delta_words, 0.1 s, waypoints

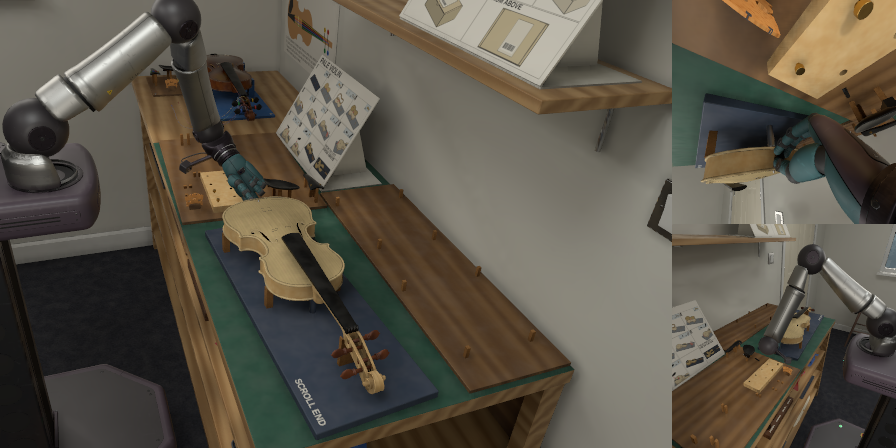R -147 693 1229, 45 0 -89, 46 86 23, 4, tips 15 37 124, 23 54 125, 7 58 126, -10 43 56, -22 42 51. Base. Camera 775, 4 52 86, 100 -8 0

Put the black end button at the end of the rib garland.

R down 1 near 1 tipaway 0 close 3t500500500m500499499r500500499l500500500 B500501500
